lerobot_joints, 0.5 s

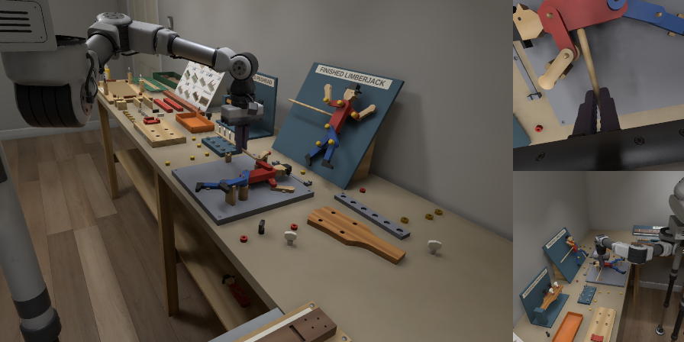R joints -57 106 94 116 77 79 -139, 682 -5 93, 1 0 -100, -99 13 -1, 6. Torso joints 637. Base. Camera 122 -712 440, 60 68 -43, 77 -64 5
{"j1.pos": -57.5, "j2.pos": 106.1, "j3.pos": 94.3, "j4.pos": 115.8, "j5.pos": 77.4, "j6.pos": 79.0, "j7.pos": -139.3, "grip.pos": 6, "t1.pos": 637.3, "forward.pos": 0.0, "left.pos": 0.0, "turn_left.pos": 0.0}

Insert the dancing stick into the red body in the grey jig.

{"j1.pos": -58.0, "j2.pos": 105.2, "j3.pos": 95.9, "j4.pos": 116.9, "j5.pos": 79.0, "j6.pos": 77.9, "j7.pos": -139.5, "grip.pos": 0, "t1.pos": 637.4, "forward.pos": 0.1, "left.pos": -0.1, "turn_left.pos": 0.0}
